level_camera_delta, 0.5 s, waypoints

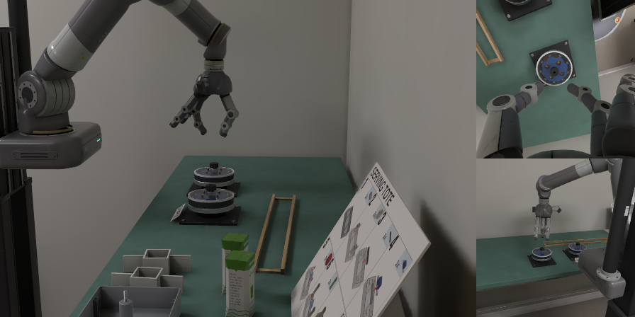R -76 324 1869, -3 100 0, -91 -2 42, 44, tips 0 -35 176, 30 120 162, 0 33 178, -30 124 158. Base. Camera 519, 0 22 98, 100 0 0

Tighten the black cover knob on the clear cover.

R500493500500500501501t500499500i500505496m500500500r500500500 B500500500
